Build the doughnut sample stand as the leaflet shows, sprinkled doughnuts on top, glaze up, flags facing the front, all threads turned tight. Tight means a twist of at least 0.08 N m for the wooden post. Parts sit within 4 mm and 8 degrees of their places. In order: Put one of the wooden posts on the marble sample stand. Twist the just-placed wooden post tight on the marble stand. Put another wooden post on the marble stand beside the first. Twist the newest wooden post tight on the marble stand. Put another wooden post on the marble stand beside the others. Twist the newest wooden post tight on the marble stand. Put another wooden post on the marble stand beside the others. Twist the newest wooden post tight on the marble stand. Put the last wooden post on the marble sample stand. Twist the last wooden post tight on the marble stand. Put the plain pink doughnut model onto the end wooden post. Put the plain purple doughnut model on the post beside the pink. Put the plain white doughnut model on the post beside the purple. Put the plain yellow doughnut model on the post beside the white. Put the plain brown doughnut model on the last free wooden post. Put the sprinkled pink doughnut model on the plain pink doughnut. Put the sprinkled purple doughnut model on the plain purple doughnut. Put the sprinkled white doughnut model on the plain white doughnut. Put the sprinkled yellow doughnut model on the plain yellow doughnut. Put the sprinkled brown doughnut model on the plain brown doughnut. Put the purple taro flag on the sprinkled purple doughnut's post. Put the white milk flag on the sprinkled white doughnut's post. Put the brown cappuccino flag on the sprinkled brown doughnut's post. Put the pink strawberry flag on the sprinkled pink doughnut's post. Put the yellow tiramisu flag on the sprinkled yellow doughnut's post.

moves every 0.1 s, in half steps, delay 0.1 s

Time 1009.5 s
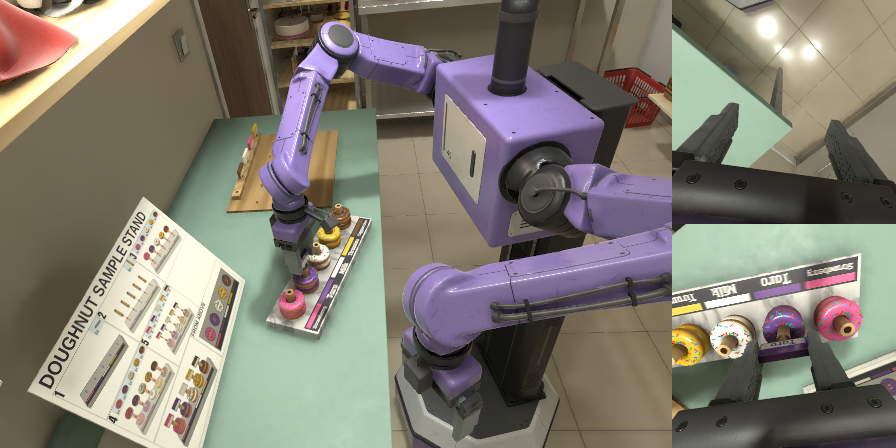C541 R464672417500600500465500406049e488589492 L520657328500600500552500414094e602583330

hold
hold
hold
R500502502502500500510
R500502502500500500509
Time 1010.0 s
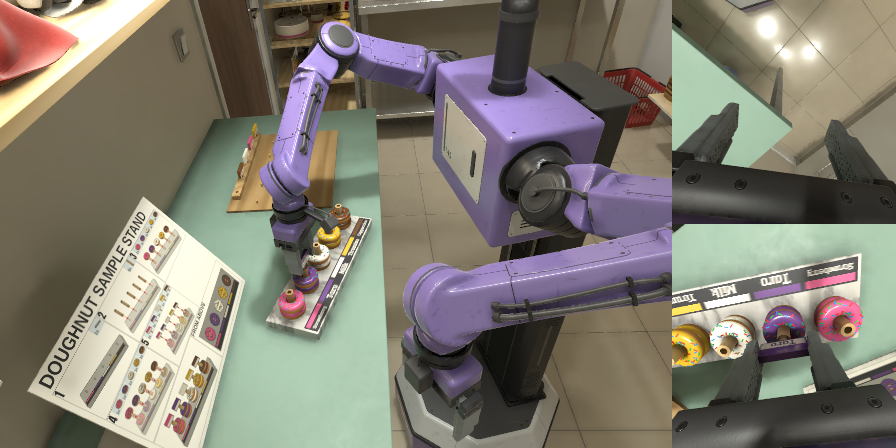C541 R464672417500600500465500406049e488589492 L520657328500600500552500414094e602583330

R500502500
R500500500500500500500
hold
hold
